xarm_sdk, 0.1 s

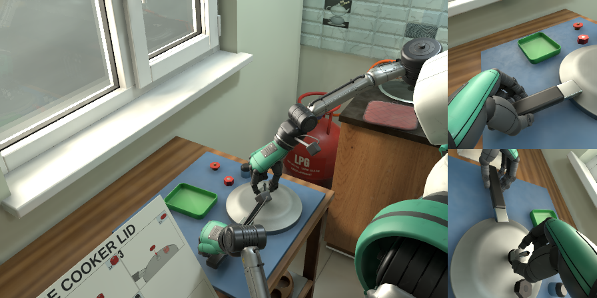R 501 -47 81, 0 -1 -100, 53 85 -1, 10, tips 15 30 124, 16 65 125, 7 45 63, -10 42 56, -22 41 51. L 477 145 45, 9 -40 -91, -99 -12 -4, 26, tips 16 -25 124, 20 -66 125, 4 -66 125, -12 -66 122, -28 -65 109. Base. Camera -2 690 819, 54 -62 -56, -76 -64 -3
right.set_servo_cartesian([500.9, -47.3, 81.3, -179.4, 0.5, 148.1])
right.set_gripper_position(92)
right.move_thumb(15.2, 29.5, 124.0)
right.move_index(15.9, 65.0, 125.1)
right.move_middle(6.6, 44.9, 62.6)
right.move_ring(-10.1, 42.3, 56.3)
right.move_little(-21.7, 41.5, 50.9)
left.set_servo_cartesian([476.5, 144.9, 44.8, -177.5, -24.3, -84.2])
left.set_gripper_position(231)
left.move_thumb(15.5, -25.1, 124.3)
left.move_index(20.0, -66.1, 125.4)
left.move_middle(4.4, -66.3, 125.1)
left.move_ring(-11.8, -66.0, 121.6)
left.move_little(-27.8, -65.2, 109.1)
base.move(0.0, 0.0, 0.0)

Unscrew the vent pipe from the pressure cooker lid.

right.set_servo_cartesian([501.6, -47.2, 80.9, -179.7, 0.2, 167.5])
right.set_gripper_position(0)
right.move_thumb(15.6, 47.0, 118.5)
right.move_index(17.8, 47.0, 119.4)
right.move_middle(6.6, 44.9, 62.5)
right.move_ring(-10.1, 42.8, 55.8)
right.move_little(-21.3, 41.4, 50.8)
left.set_servo_cartesian([476.7, 145.2, 44.5, -177.6, -24.2, -83.9])
left.set_gripper_position(98)
left.move_thumb(17.2, -57.1, 112.2)
left.move_index(19.7, -49.1, 119.7)
left.move_middle(4.0, -58.9, 122.0)
left.move_ring(-11.8, -61.5, 120.1)
left.move_little(-27.3, -63.1, 108.4)
